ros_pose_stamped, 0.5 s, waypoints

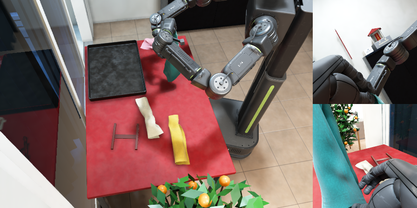R 505 128 184, -68 31 -67, 34 94 8, 23, tips 13 22 105, 20 57 105, 5 57 105, -8 34 56, -18 33 50. L 469 163 392, -13 -66 -74, -17 75 -64, 0, tips 11 -31 105, 19 -38 104, 7 -40 106, -9 -36 47, -18 -35 43. Base. Camera 330 1171 1161, 13 -58 -81, -97 -23 1
right_pose: {position: {x: 0.5052, y: 0.1275, z: 0.1840}, orientation: {x: -0.142, y: -0.903, z: -0.108, w: 0.391}}
right_gripper: {position: 0.0230}
right_thumb: {thumb_x: 0.0126, thumb_y: 0.0217, thumb_z: 0.1046}
right_index: {index_x: 0.0200, index_y: 0.0575, index_z: 0.1052}
right_middle: {middle_x: 0.0055, middle_y: 0.0572, middle_z: 0.1051}
right_ring: {ring_x: -0.0081, ring_y: 0.0335, ring_z: 0.0557}
right_little: {little_x: -0.0181, little_y: 0.0329, little_z: 0.0502}
left_pose: {position: {x: 0.4695, y: 0.1627, z: 0.3918}, orientation: {x: 0.058, y: -0.930, z: 0.350, w: 0.092}}
left_gripper: {position: 0.0000}
left_thumb: {thumb_x: 0.0105, thumb_y: -0.0313, thumb_z: 0.1055}
left_index: {index_x: 0.0194, index_y: -0.0380, index_z: 0.1041}
left_middle: {middle_x: 0.0068, middle_y: -0.0401, middle_z: 0.1064}
left_ring: {ring_x: -0.0088, ring_y: -0.0359, ring_z: 0.0469}
left_little: {little_x: -0.0182, little_y: -0.0348, little_z: 0.0429}
base: {forward: 0.0000, left: 0.0000, turn_left: 0.000}

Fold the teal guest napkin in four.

right_pose: {position: {x: 0.4970, y: 0.1297, z: 0.1771}, orientation: {x: -0.142, y: -0.903, z: -0.108, w: 0.391}}
right_gripper: {position: 0.0232}
right_thumb: {thumb_x: 0.0127, thumb_y: 0.0220, thumb_z: 0.1045}
right_index: {index_x: 0.0200, index_y: 0.0585, index_z: 0.1053}
right_middle: {middle_x: 0.0055, middle_y: 0.0569, middle_z: 0.1048}
right_ring: {ring_x: -0.0083, ring_y: 0.0328, ring_z: 0.0556}
right_little: {little_x: -0.0178, little_y: 0.0330, little_z: 0.0499}
left_pose: {position: {x: 0.4696, y: 0.1630, z: 0.3923}, orientation: {x: 0.058, y: -0.930, z: 0.350, w: 0.092}}
left_thumb: {thumb_x: 0.0141, thumb_y: -0.0492, thumb_z: 0.0991}
left_index: {index_x: 0.0178, index_y: -0.0335, index_z: 0.1020}
left_middle: {middle_x: 0.0048, middle_y: -0.0322, middle_z: 0.1022}
left_ring: {ring_x: -0.0090, ring_y: -0.0361, ring_z: 0.0465}
left_little: {little_x: -0.0178, little_y: -0.0347, little_z: 0.0430}
base: {forward: 0.0000, left: 0.0003, turn_left: 0.000}
